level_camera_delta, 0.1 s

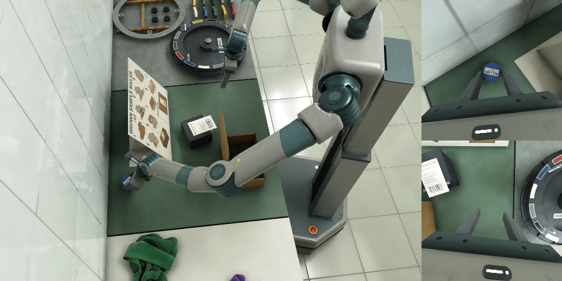R 54 1434 1243, -21 98 1, 5 0 100, 67. L -356 1541 763, -49 86 16, 31 0 95, 54. Base. Camera 2399, 0 85 53, 100 0 0

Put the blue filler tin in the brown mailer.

R500500500500500500500 L518442496500500500490 B500500500
